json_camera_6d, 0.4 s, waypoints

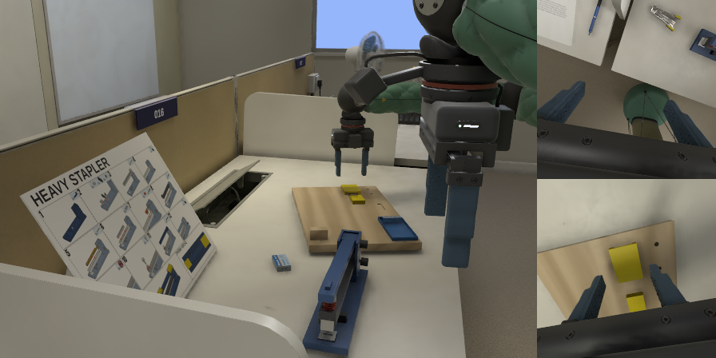R 234 -22 1478, 1 96 28, 100 -3 4, 62. L 166 44 492, 1 96 30, 16 -29 94, 110. Camera 500, 0 -95 -30
{"right": {"position": [0.234, -0.022, 1.478], "rotation": [-0.049, -0.282, 0.958, 0.999, -0.026, 0.043], "gripper": 0.062}, "left": {"position": [0.166, 0.044, 0.492], "rotation": [-0.987, -0.042, 0.156, 0.161, -0.292, 0.943], "gripper": 0.110}}

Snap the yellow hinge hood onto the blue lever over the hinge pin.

{"right": {"position": [0.235, 0.022, 1.490], "rotation": [-0.040, -0.285, 0.958, 0.999, -0.016, 0.037], "gripper": 0.062}, "left": {"position": [0.166, 0.044, 0.492], "rotation": [-0.987, -0.042, 0.156, 0.161, -0.292, 0.943], "gripper": 0.110}}
